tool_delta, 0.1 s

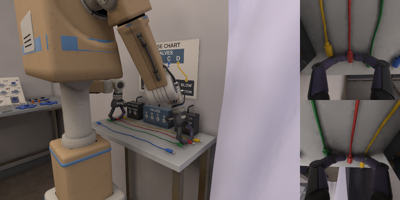R 173 358 740, 27 93 -24, 67 0 74, 16, tips 0 -16 129, 0 16 130. L -212 359 1076, -8 99 6, -65 0 -76, 13, tips 0 15 129, 0 -15 130. Base. Camera 1257, 0 21 98, 100 0 0

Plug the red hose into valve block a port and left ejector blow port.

R501499503500500500502t500499502i500501501 L500500503500500500506t500502503i500496503 B500500500
